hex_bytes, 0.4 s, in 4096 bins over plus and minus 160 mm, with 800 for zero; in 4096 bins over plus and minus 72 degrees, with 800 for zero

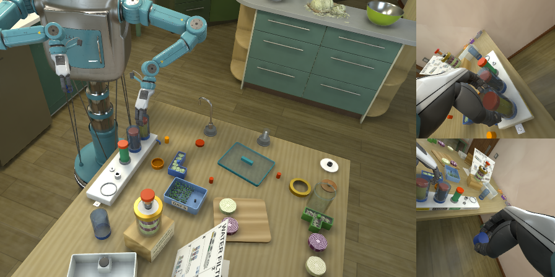R -511 866 1160, 0 100 0, 27 0 -96, 22, tips 15 25 124, 21 63 125, 4 62 125. L -205 991 1140, 0 100 1, 14 -1 99, 65, tips 15 -7 125, 21 -87 126, 4 -86 126. Base. Camera 1146, 6 69 72, 100 -9 0

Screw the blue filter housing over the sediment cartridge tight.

800800800800800800EBF8008008008008008008008008007F87EA7F980C80632A531800800800800800800800800800800800800
